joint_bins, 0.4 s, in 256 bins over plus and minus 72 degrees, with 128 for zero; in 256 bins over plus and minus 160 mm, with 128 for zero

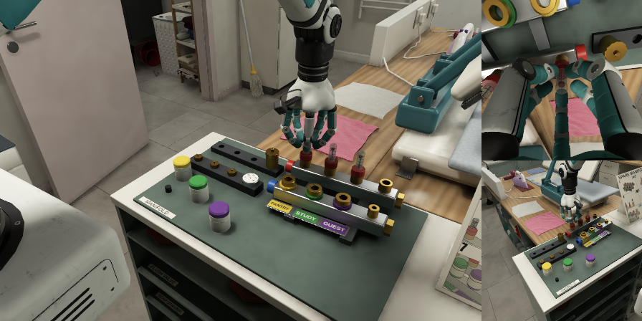R joints 6 52 80 0 48 -29, 689 -70 123, 0 0 -100, 93 38 0, 24, tips 0 -20 147, 19 -6 146, 12 16 147, -12 16 147, -19 -6 146. Torso joints 844. Base. Camera 40 -318 538, 69 46 -56, 53 -85 -3

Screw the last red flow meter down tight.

128 128 128 128 128 46 19 128 133 129 124 129 128 125 124 129 131 124 128 133 130 128 128 128 128 128
